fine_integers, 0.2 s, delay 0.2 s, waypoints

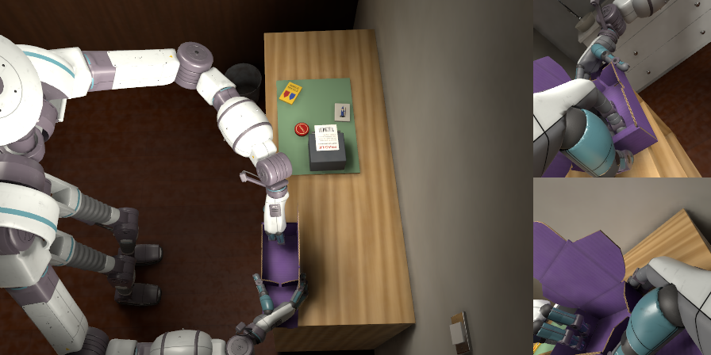R 686 -234 838, 0 98 -22, 100 -1 -5, 119, tips 21 -12 152, 30 133 151, 6 131 154. L 682 -68 836, 9 3 -100, -1 100 3, 18, tips 21 -39 153, 29 -77 154, 6 -78 154. Base. Camera 687 -597 2393, -2 42 -91, 100 -2 -3
68564,-23357,83830,-13971,-13298,-10682,11900,2102,-1176,15232,2954,13272,15122,554,13063,15428,68210,-6789,83602,-189,30530,519,1782,2145,-3918,15255,2944,-7693,15366,551,-7787,15389,0,0,0

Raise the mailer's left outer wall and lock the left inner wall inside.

68492,-23287,83818,-13884,-13335,-10547,10889,2213,572,15609,2960,12550,15336,653,12194,15521,68565,-6460,83354,201,30544,374,0,2340,-6071,14552,2945,-6477,14957,610,-7073,15080,91,28,2
